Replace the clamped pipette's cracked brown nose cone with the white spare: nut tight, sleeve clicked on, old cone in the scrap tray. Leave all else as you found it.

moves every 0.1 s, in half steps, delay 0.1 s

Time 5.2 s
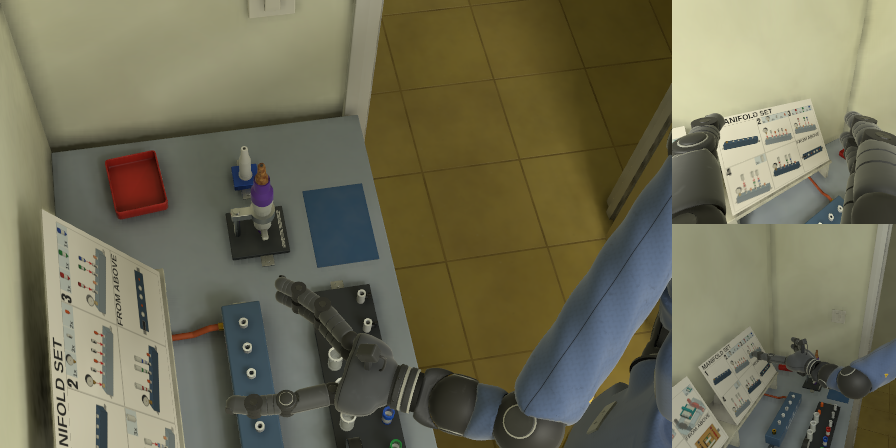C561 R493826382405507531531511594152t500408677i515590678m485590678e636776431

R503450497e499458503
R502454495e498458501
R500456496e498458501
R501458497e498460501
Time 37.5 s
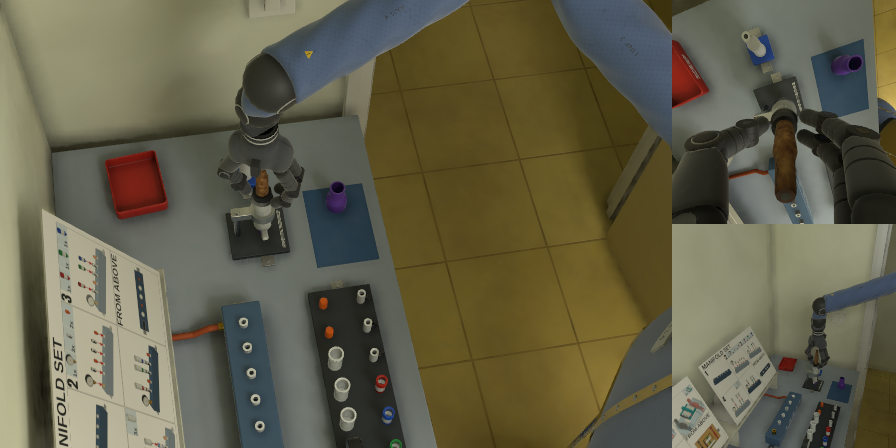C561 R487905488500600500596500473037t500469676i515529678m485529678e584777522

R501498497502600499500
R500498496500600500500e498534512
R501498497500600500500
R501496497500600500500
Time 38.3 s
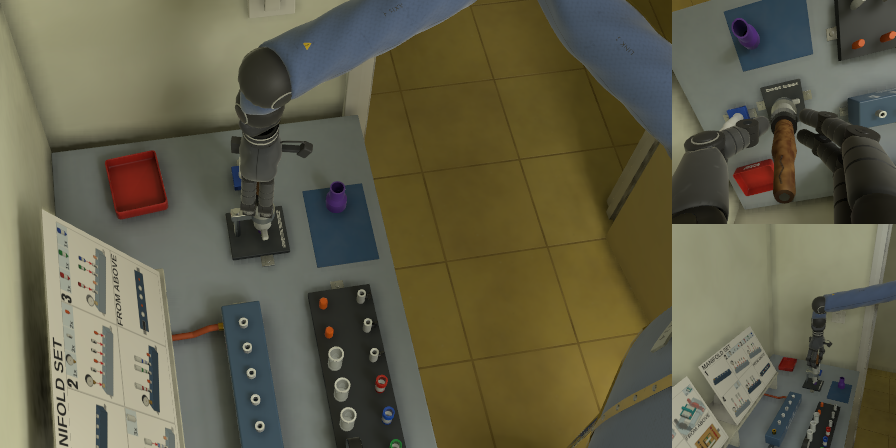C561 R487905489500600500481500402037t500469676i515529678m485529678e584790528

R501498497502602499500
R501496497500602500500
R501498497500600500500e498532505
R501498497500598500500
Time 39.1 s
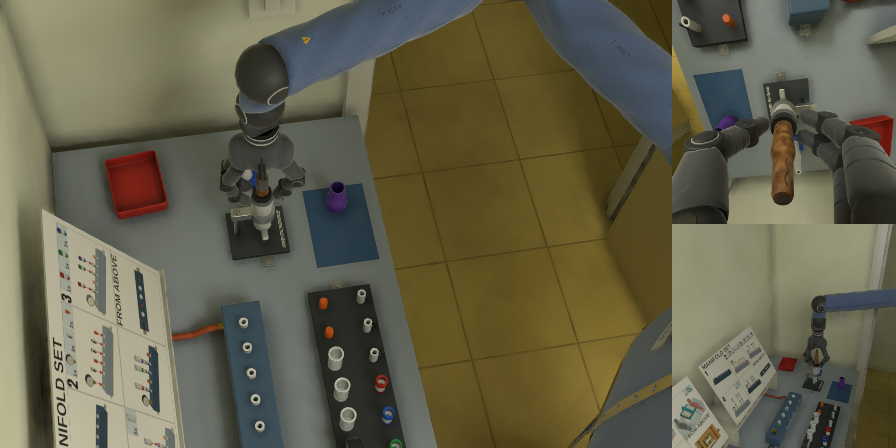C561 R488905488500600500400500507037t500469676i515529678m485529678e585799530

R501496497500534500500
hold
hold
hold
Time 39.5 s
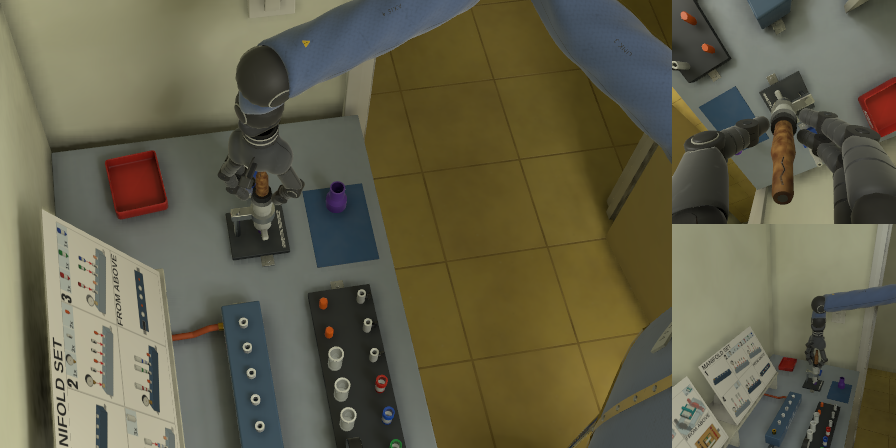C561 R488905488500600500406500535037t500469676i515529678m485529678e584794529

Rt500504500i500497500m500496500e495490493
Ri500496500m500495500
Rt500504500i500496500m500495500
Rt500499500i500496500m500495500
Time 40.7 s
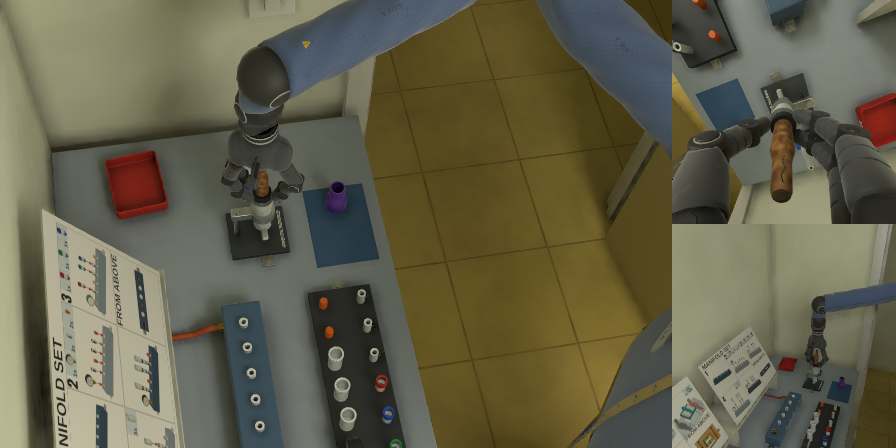C561 R487905489500600500401500516026t500472676i515521678m485520678e584790528

R501496497500400500500t500528487i500477490m500476490
R500496496500400500500t500527488e493470483
R501496497500400500500t500528488i500477491
R501494497502400499500
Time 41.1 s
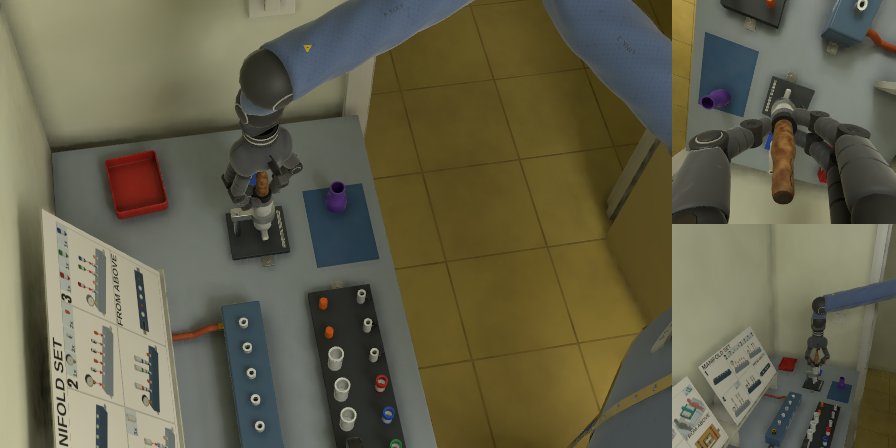C561 R487905489500600499414500448021t500475676i515519677m485518677e584784526

R501496497500400500500e492472482
R501496497500400500500
R502496499501398502500
R502496499500396500500e493468477
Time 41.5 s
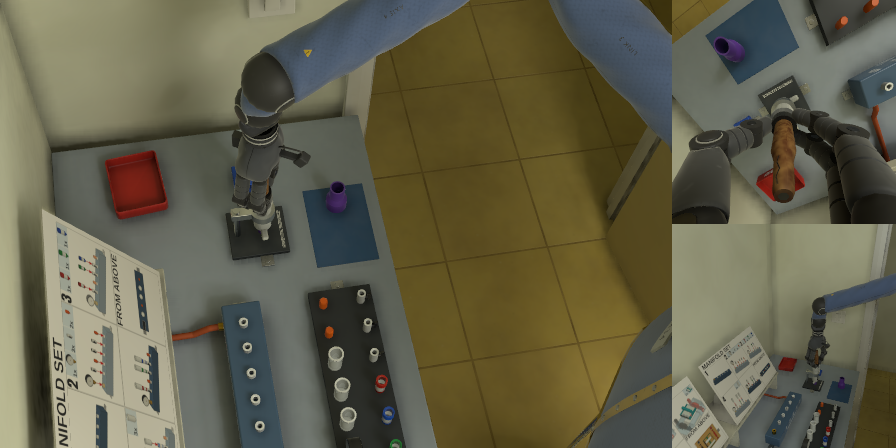C561 R487905488500600499472500404021t500475676i515519678m485518677e583777522

R502496499502396499500
R501496497502394499500
R502496499501394502500e491466473
R500496500500396500500
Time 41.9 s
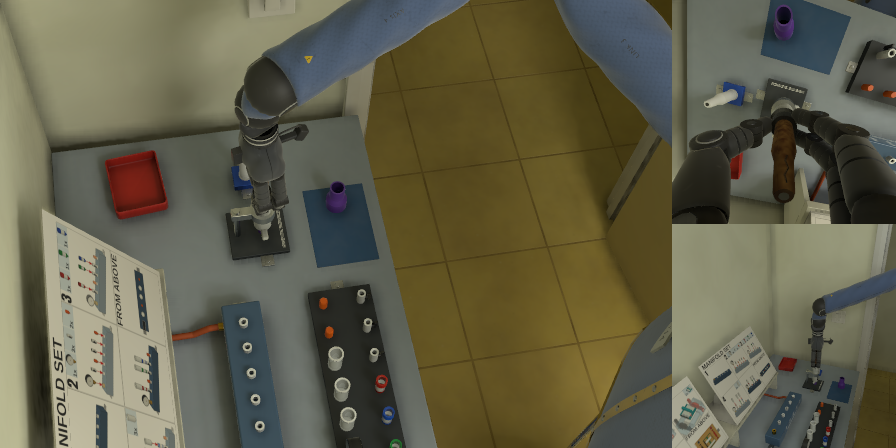C561 R488905488500600500547500412021t500475676i515519678m485518677e582770517

R500496500500396500500
R500496500501394502500e491466467
R500496500501394502500
R500496500501394502500
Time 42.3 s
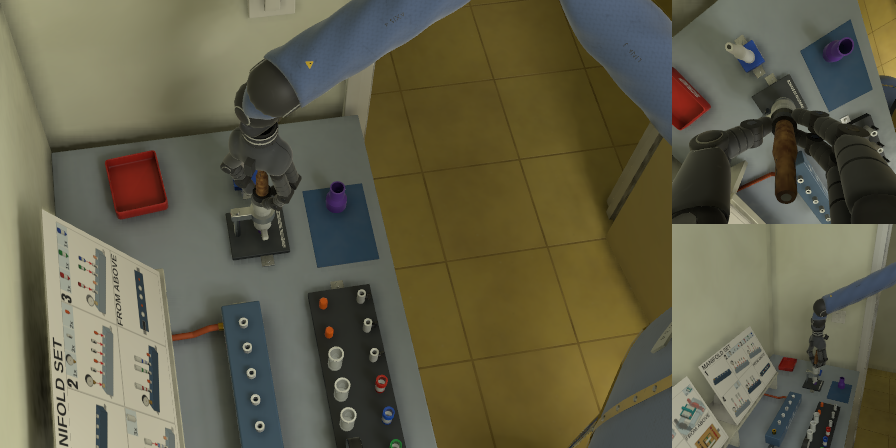C561 R488905488500600499596499470021t500475675i515519678m485518677e581761511

R500496500501396502500
R500496500501398502500e487468458
R500496500502402499500
R500496500502404499500e491488478
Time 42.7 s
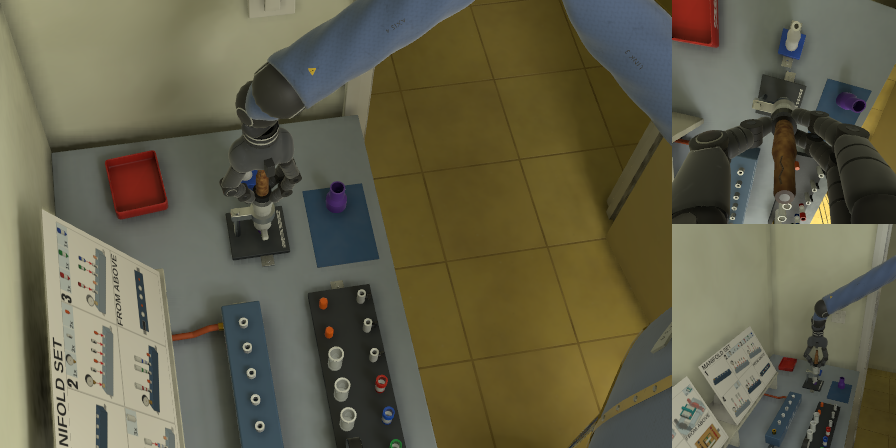C561 R488905488500600499589500546021t500475676i515519678m485518677e579753503

R500496500500404500500e496504500
R500496500498404501500e500506504
R500496500500404500500e497508503
R499496498501406502500e498510505
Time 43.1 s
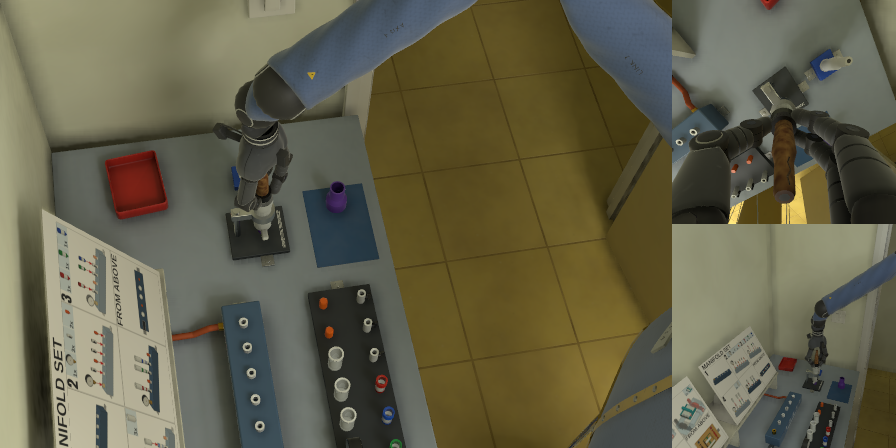C561 R488905488501600500537500593021t500475676i515519678m485518677e579751500

R499496498500420500500e500516515
R499496498500442500500e500524522
R499496498500470500500
hold
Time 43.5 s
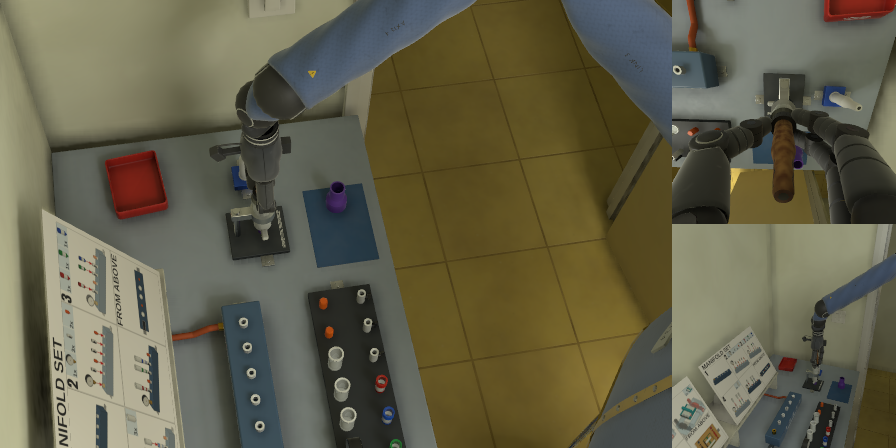C561 R488905488500600500480500598021t500474676i515518678m485518677e579753502

hold
Rt500520492i500484494m500483494e498516510
Rt500506498i500495498m500495498
Rt500499500i500501500m500501500e498516512
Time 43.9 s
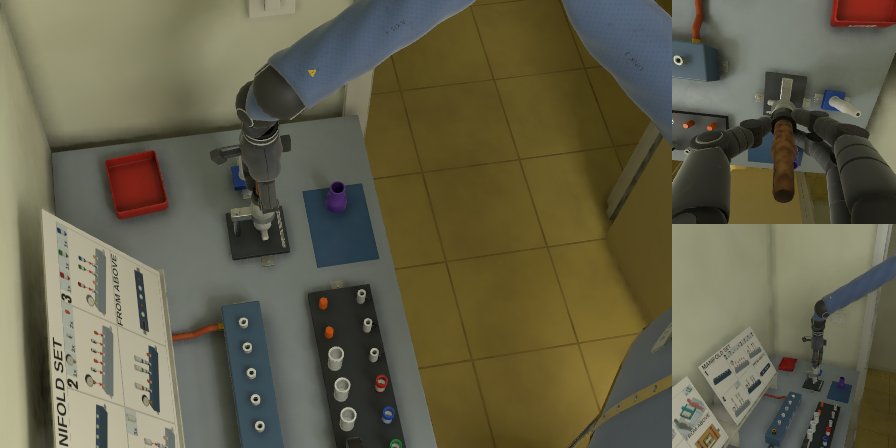C561 R488905488500600500476500597021t500474676i515519678m485518677e580753503

R501496497500504500500t500498500i500502500m500502500
R500496496500526500500t500498500i500503500m500503500
R500498496500550500500t500497500i500505500m500505500
R501498497500576500500t500495500i500509500m500510500
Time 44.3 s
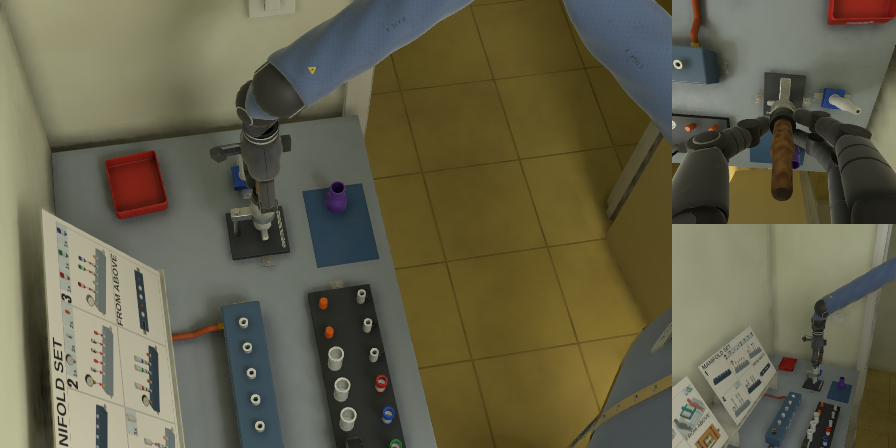C561 R488905489500600500484500599027t500471676i515521678m485520678e580755505

R501498497500596500500t500497500i500507500m500509500
R501496497500604500500t500501500m500505500
R501498497500606500500
R500498496502606499500e499540524
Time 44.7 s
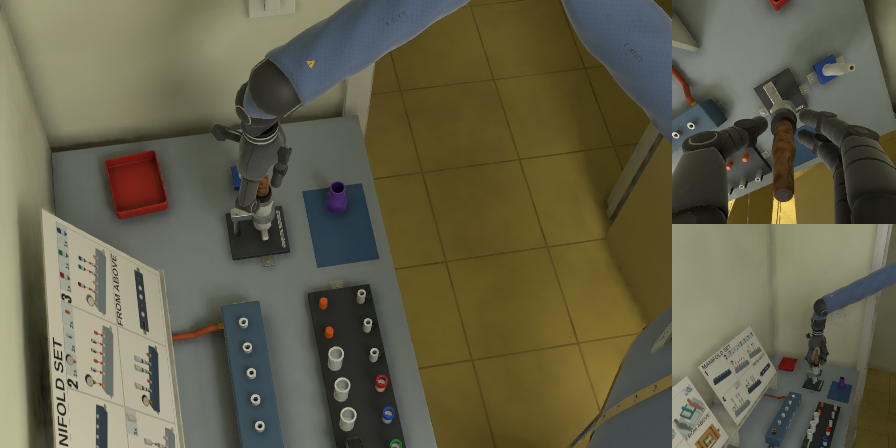C561 R488905489500600499547501588039t500468676i515529678m485530678e582763513

R502498495502604499500
R500496496500604500500
R501498497500606500500
R502498499500604500500e499538518
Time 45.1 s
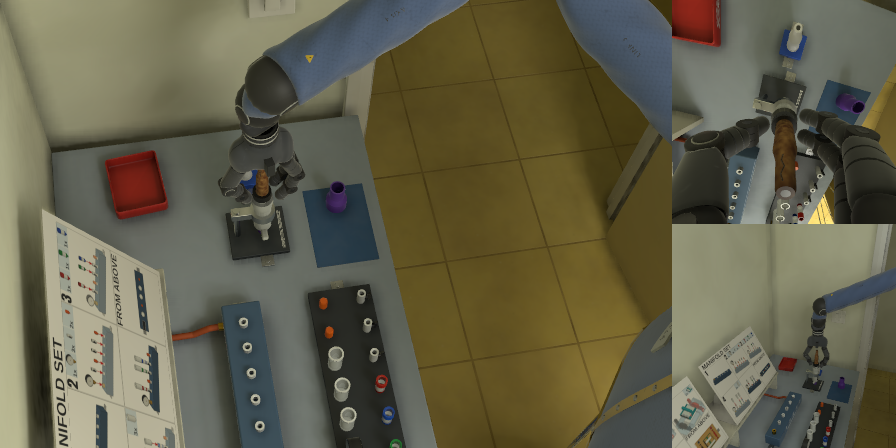C561 R488904488500600500596500530038t500469676i515529678m485530678e583771519

R501498497502602499500
R500496496502600499500
R500498496500600500500
R501496497500600500500e499536513
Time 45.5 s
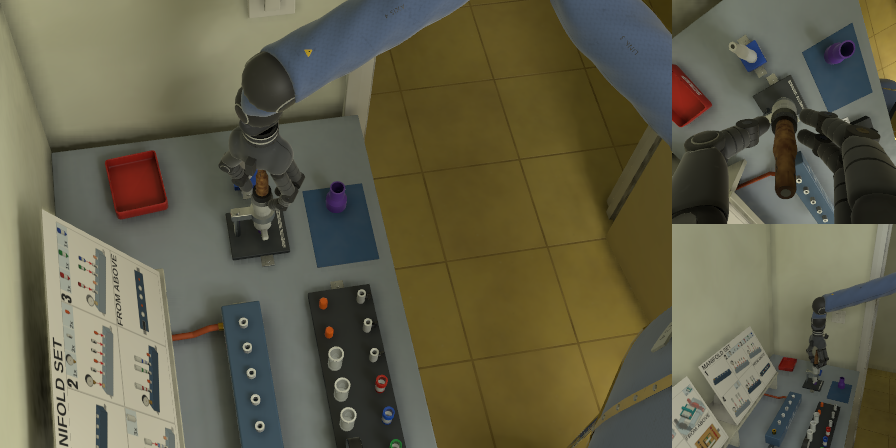C561 R487904488500600500589500455038t500469676i515529678m485530678e583778523

R501498497500600500500
R500496496500600500500
R501498497500600500500e498534510
R501496497500600500500
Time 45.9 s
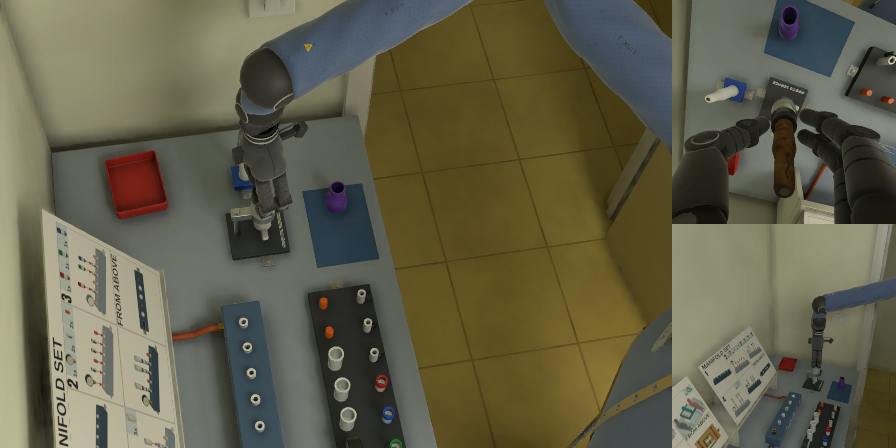C561 R488904488500600500535500406038t500469676i515529678m485530678e584785526

R503498497502600499500
R501498497502600499500
R500496496500600500500e495530504
R501498497500600500500
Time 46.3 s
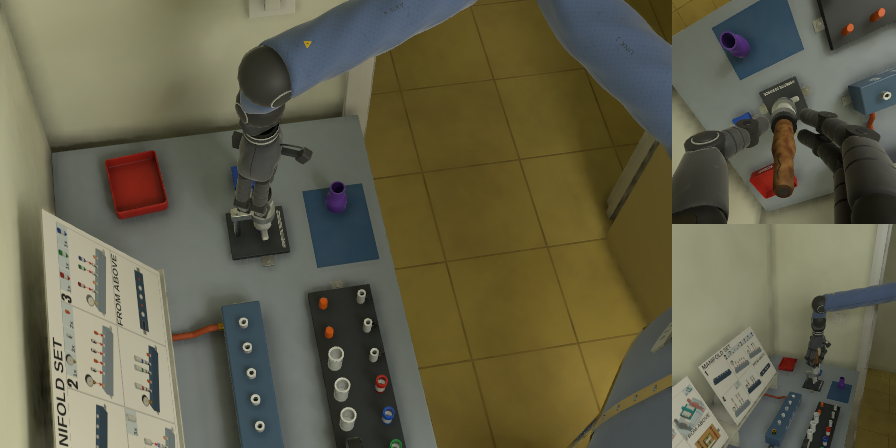C561 R488904489500600500462500407038t500469676i515529678m485530678e584792528

R501496497500600500500
R501498497500600500500e497526503
R501496497500598500500
R500496496500594500500
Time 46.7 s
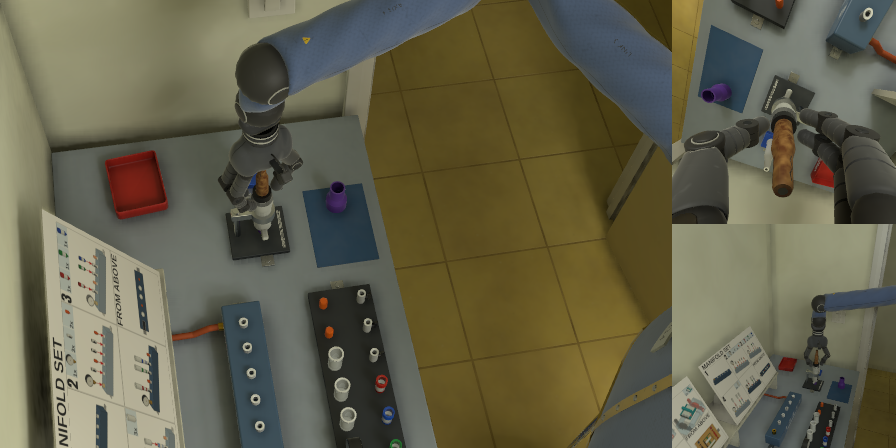C561 R487904489500600500410500457038t500469676i515529678m485530678e585797530

R501498497500588500500e497506499
R501498497500576500500e497476493
R501496497500560500500e498464490
R503496497500534500500
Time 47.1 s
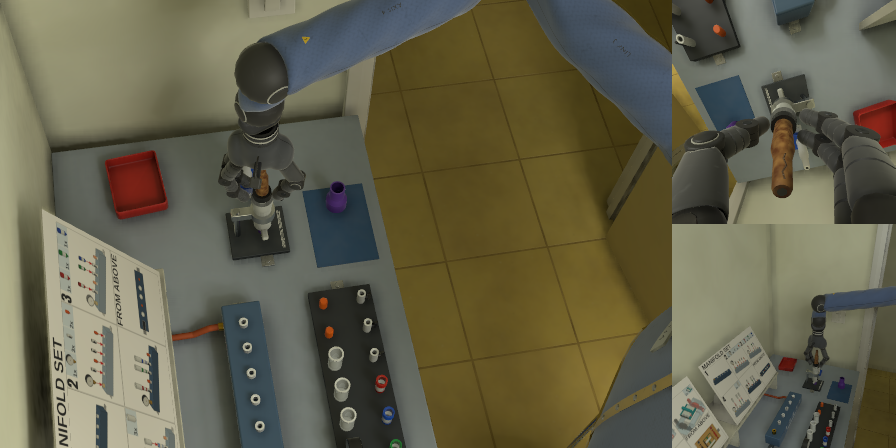C561 R487904489500600500402500520038t500469676i515529678m485530678e585796530

hold
hold
hold
Rt500503500i500496500m500496500e495490493
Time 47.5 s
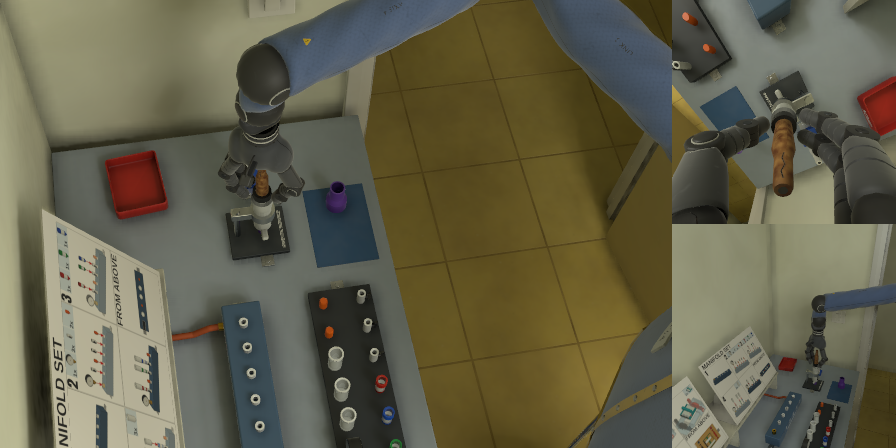C561 R488904489500600500406500535038t500469676i515529678m485530678e585794529

Rt500504500i500495500
Rt500504500i500495500m500495500
Rt500504500i500495500m500495500
R499496498500498500500t500499500i500495500m500496500
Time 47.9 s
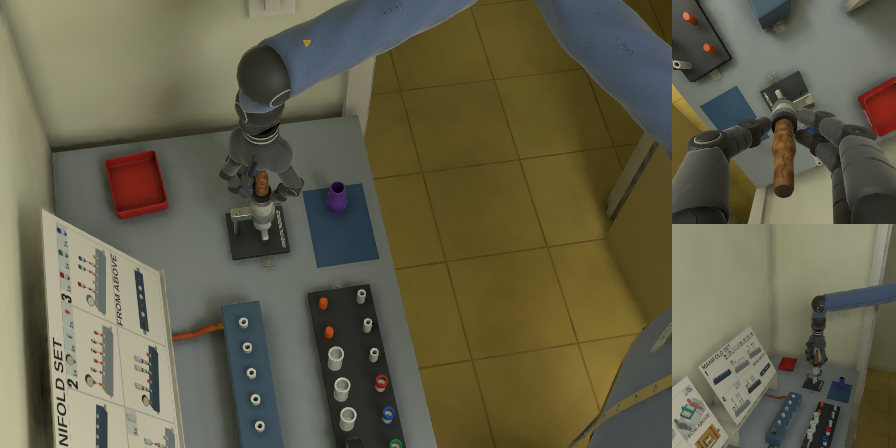C561 R488904488500600500406500535030t500473676i515525678m485526678e585792529

Ri500495500m500495500
R499498498500496500500i500495500m500496500e496496495
R501498497501490502500i500499500m500495500
R503496497501474502500m500495500
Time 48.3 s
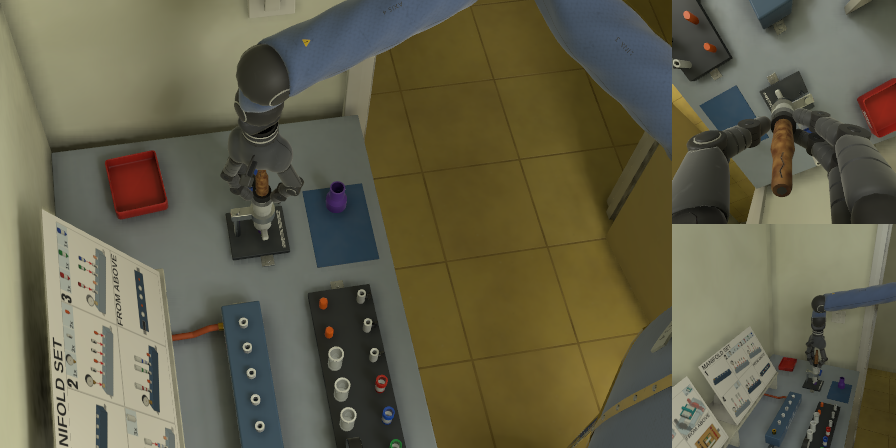C561 R487904489500600499406500533027t500471676i515520678m485521678e584791528

R503498497500456500500t500505499i500495499m500497499
R501498497500430500500t500515495i500487495m500489495
R502498495502410499500t500525490i500478491m500482492e492478486
R502496495502400499500t500529487i500475489m500479490
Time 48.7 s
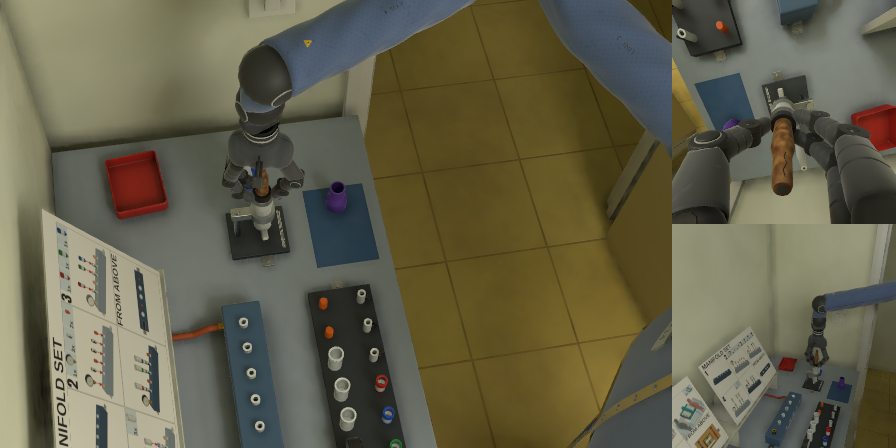C561 R487904489500600500400500501023t500473676i515520678m485518678e585789528

R502496495500400500500t500527488m500479491e493470483
R503496497500400500500i500476490
R503494497500398500500
R503494497500398500500e492472482
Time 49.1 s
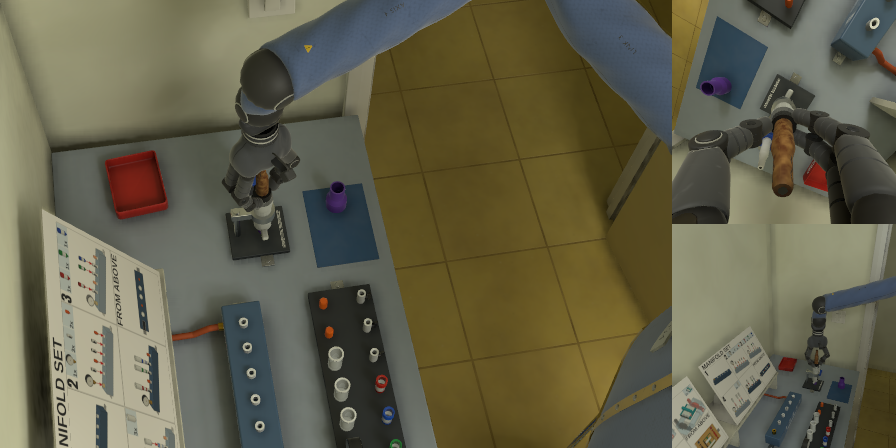C561 R487904489500600500425500434021t500474675i515519678m485517677e584782525

R501496497502400499500
R502494499502400499500
R502494499500400500500e493470479
R502496499500398500500
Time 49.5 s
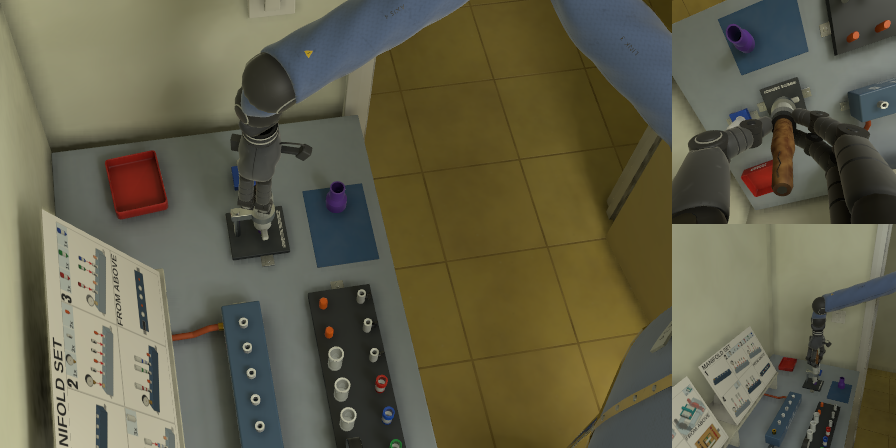C561 R487904488500600500490500400021t500475675i515519678m485517677e583775521

R502494499500398500500
R502496499502396499500e490466472
R502496499503394501500
R500496500501394502500e491464469
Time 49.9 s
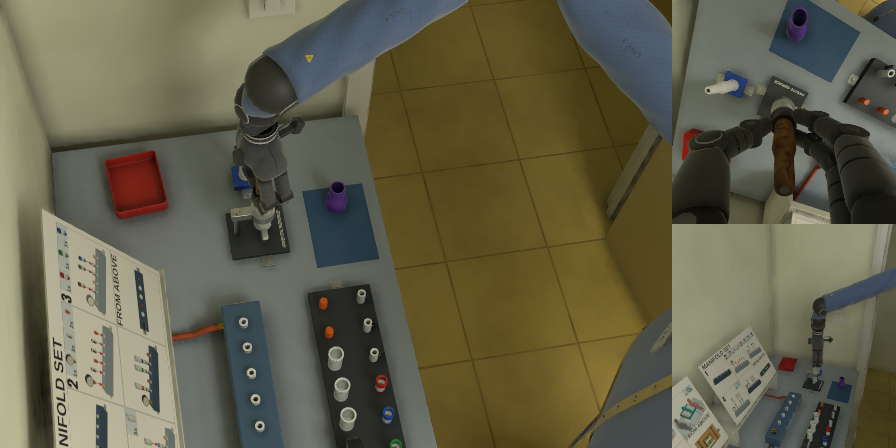C561 R487904488500600499562499421021t500475675i515519678m485517677e582767516

R501494502500396500500
R501496502500396500500
R500496500501396502500e489468463
R500494500501394502500
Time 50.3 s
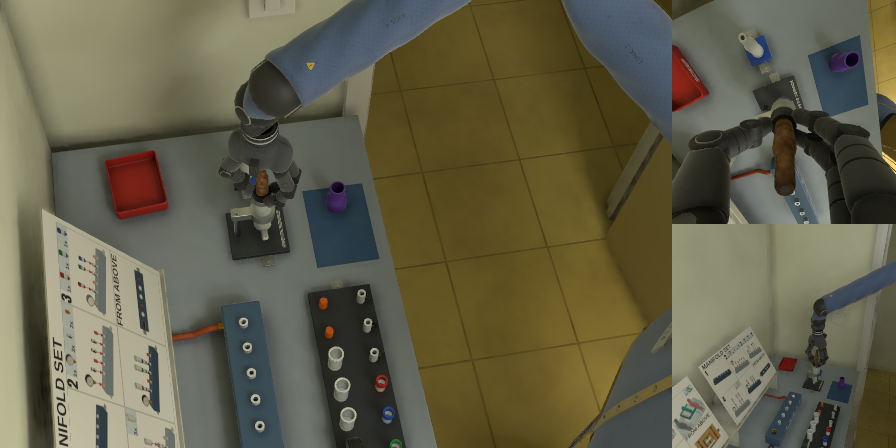C561 R488904488501600499599499487021t500475675i515519678m485517677e581759509

R500494500501396502500
R498496501500402500500
R498494501500404500500e489486474
R498494501501404502500e494496490
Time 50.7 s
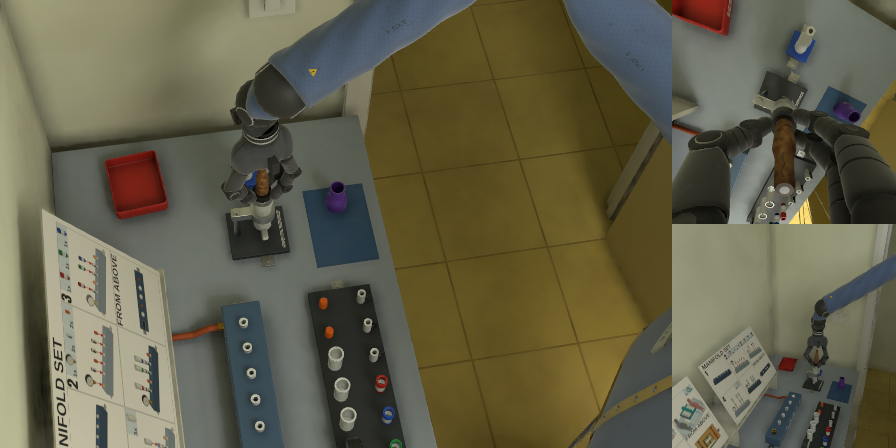C561 R488904488501600500581500559021t500475675i515519678m485517677e579752501

R500496500501404502500e496504500
R500494500500404500500e496506502
R499492498500406500500e497508503
R499492498500420500500e501514513
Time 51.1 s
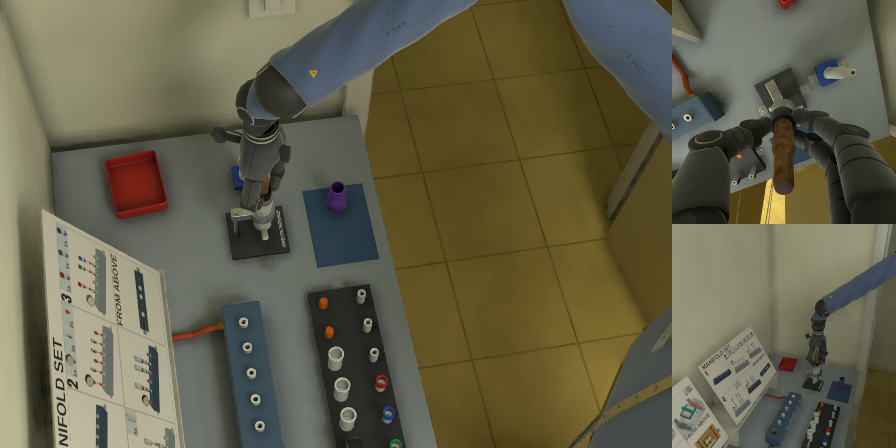C561 R488904488500600500522500598021t500474675i515519678m485517677e579750500

R501494497500438500500e502522521
R501496497500466500500
hold
hold
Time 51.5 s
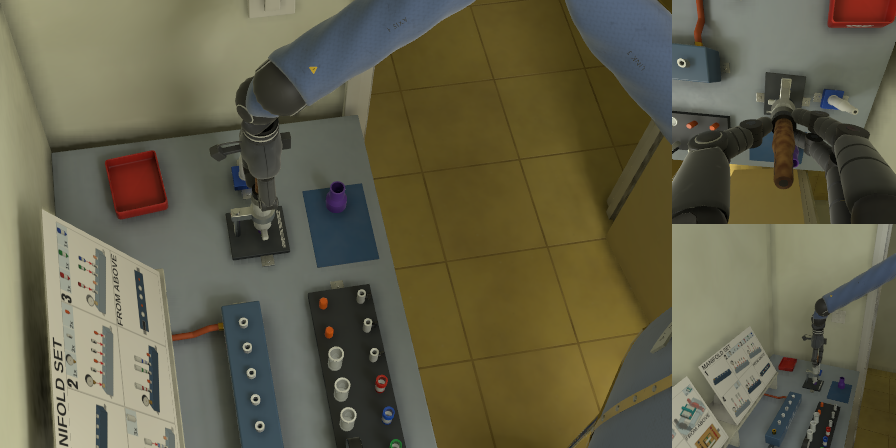C561 R488903489500600500476500597021t500475675i515519678m485517677e580752502

R500474496e506508515
R501448497e518506527
R501422497500500500500e526506537
R502406495e528506536
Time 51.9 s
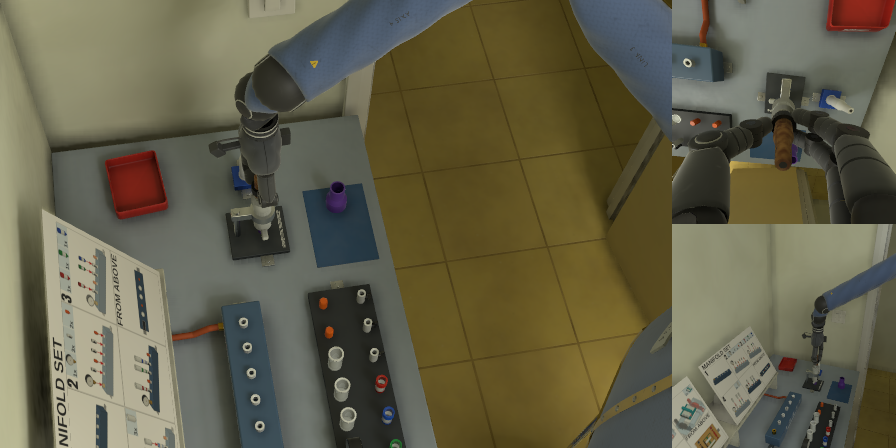C561 R487898489500600500476500597021t500475675i515519678m485517677e583751505

R505396496e527486517
R511400495502502499500
R540434488502510499500
R574478480499518498500e547502546
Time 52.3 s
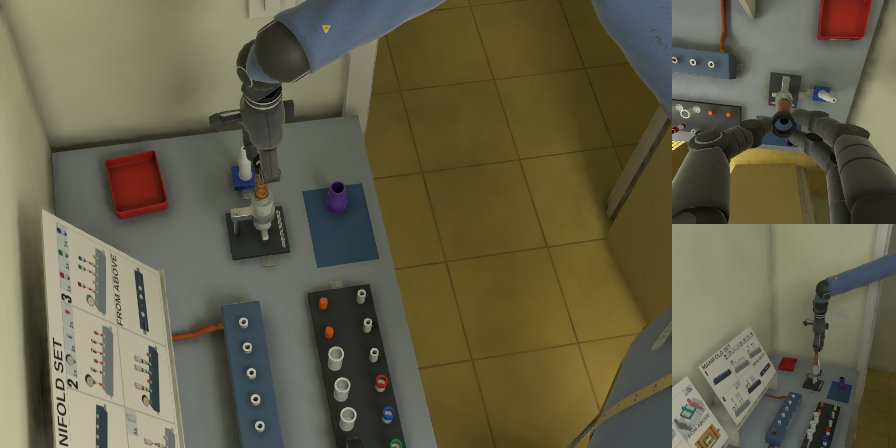C561 R489878489499600500476500597021t500475675i515519678m485517677e590747510

R592514482499522498500e549534571
R593536485499524498500
R590554482499522498500
R582562479499520498500
